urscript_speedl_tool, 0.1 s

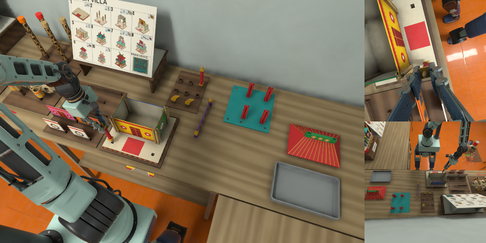R -331 805 485, 20 98 -6, -32 1 -95, 18. Base. Camera 1745, -2 85 53, 100 3 0

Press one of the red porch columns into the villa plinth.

speedl(in_tool([-0.016, -0.003, 0.046, -0.05, -0.03, -0.01]), a=5)
rq_move(255)
set_base([0.000, 0.000, 0.00])
